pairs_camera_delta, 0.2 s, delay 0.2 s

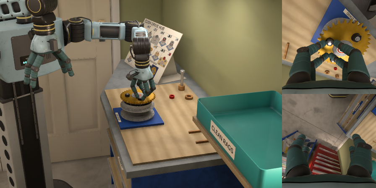R -278 -54 1123, 0 91 41, 72 -28 63, 112, tips 19 -66 131, 19 66 131, -19 66 131, -19 -66 131. L 11 4 1570, 4 89 46, -74 -28 61, 14, tips 20 16 130, 19 -14 130, -19 -7 128, -19 7 128. Base. Camera 785, 0 -91 -41

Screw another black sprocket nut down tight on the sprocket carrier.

R: position x=+0 y=+0 z=+0 | L: position x=-1 y=-24 z=-1 rotation rx=-0.5 ry=-13.0 rz=-5.8 grip=+28 thumb thumb_x=-1 thumb_y=+12 thumb_z=+1 index index_x=+0 index_y=-14 index_z=+1 middle middle_x=+0 middle_y=-20 middle_z=+3 ring ring_x=+0 ring_y=+21 ring_z=+3 | base forward=+0 left=+0 turn_left=+0.0
